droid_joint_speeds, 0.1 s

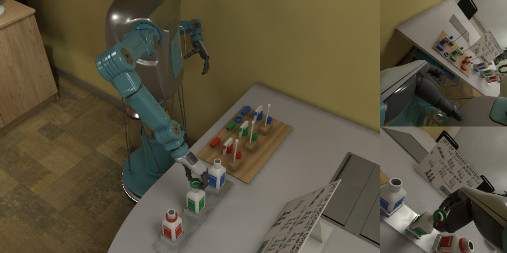R joints 13 115 -63 109 11 -13 112, 305 -600 197, 0 0 -100, 89 -45 0, 33, tips 15 22 125, 21 69 125, 4 70 125. L joints -35 12 15 134 76 -81 35, 190 133 183, -32 -92 -22, -80 14 58, 96, tips 15 12 123, 21 -106 124, 4 -106 125. Torso joints 368. Base. Camera 428 -1448 1281, -12 71 -69, 99 16 -1

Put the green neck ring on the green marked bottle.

[-0.03, -0.05, 0.02, -0.02, 0.01, -0.03, -0.03, 0.82, 0.000, 0.000, 0.000, 0.000, 0.000, 0.000, 0.000, 0.000, 0.000, -0.01, 0.00, 0.00, 0.01, 0.00, 0.00, -0.01, 0.00, 0.000, 0.000, 0.000, 0.000, 0.000, 0.000, 0.000, 0.000, 0.000, 0.000, 0.000, 0.000, 0.00]
